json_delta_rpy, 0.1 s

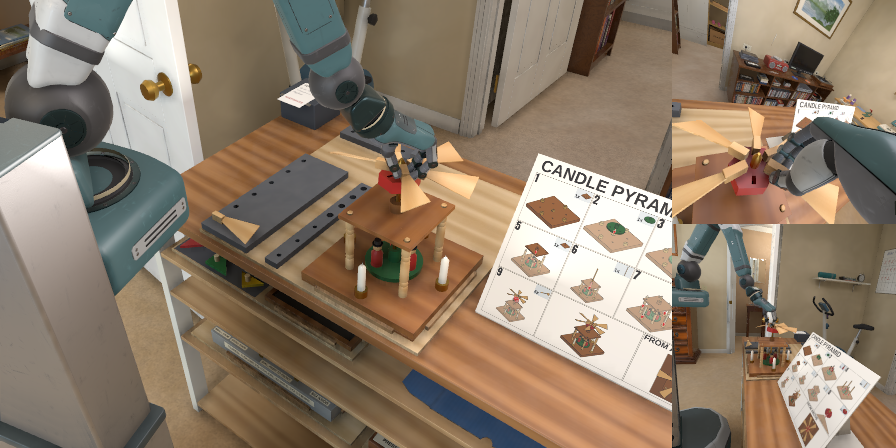R 410 -321 265, 22 10 -97, 45 -90 1, 8, tips 14 36 124, 24 58 125, 6 59 125. Base. Camera -418 -545 843, 72 30 -63, 38 -92 -1

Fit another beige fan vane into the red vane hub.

{"arm": {"position": {"x": 0.0, "y": 0.0, "z": -1.1}, "grip": 0.00, "thumb": {"thumb_x": 0.0, "thumb_y": -2.0, "thumb_z": 0.5}, "index": {"index_x": -0.1, "index_y": 1.0, "index_z": 0.4}, "middle": {"middle_x": 0.3, "middle_y": 1.6, "middle_z": 0.0}}}
